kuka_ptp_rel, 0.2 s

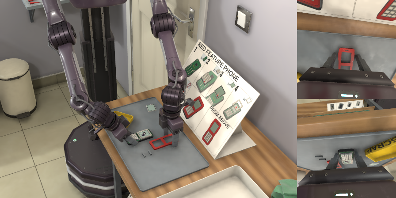R joints 43 -9 14 19 -43 -63 -65, 562 12 19, -10 57 -82, -98 -18 0, 50. L joints 37 1 -10 40 -26 -75 -47, 601 159 16, 0 0 -100, 98 17 0, 64. Torso joints 856. Camera 1655 -235 1083, -76 22 -61, 27 96 0

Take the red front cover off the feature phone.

R: PTP_REL {A1 -0.03, A2 0.00, A3 -0.01, A4 0.06, A5 -0.05, A6 -0.01, A7 0.05}
R: GRIP(40.6)
L: PTP_REL {A1 -0.99, A2 -0.05, A3 0.88, A4 2.97, A5 -1.16, A6 -2.14, A7 0.78}
